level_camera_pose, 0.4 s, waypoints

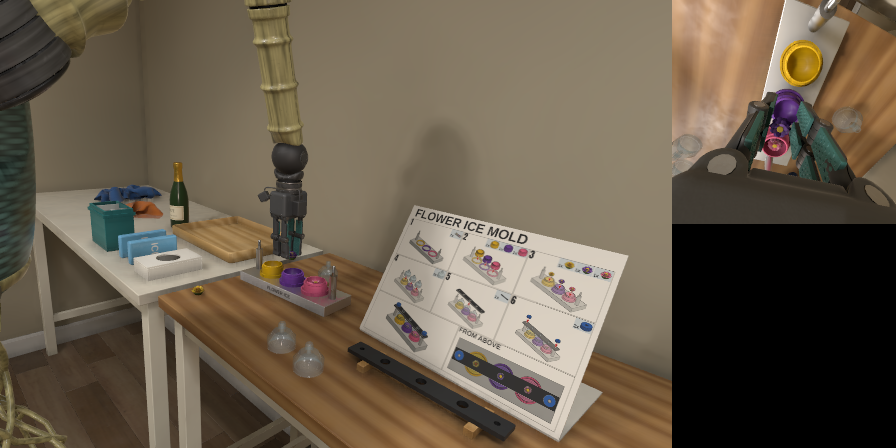R -105 332 1036, 0 100 0, 65 0 76, 29. Base. Camera 451, 1 25 97, 100 -6 0
R474583509500600500565500576029 B500500500

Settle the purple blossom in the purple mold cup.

R474586511501600501565499576028
